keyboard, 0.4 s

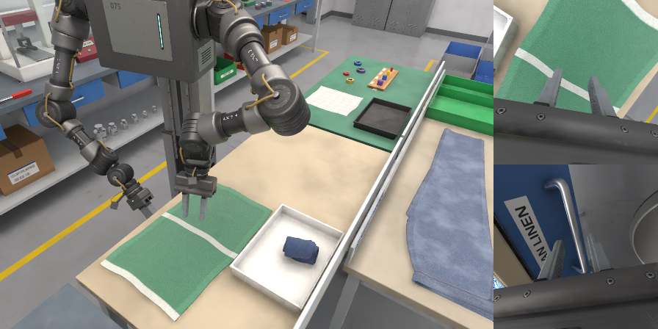R -310 936 862, 59 71 -39, -59 71 39, 36. L -132 717 685, -8 94 -33, -97 0 24, 40. Base. Camera 1692, 2 61 79, 100 -3 0

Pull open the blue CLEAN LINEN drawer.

R> d15 f17 s9 x36
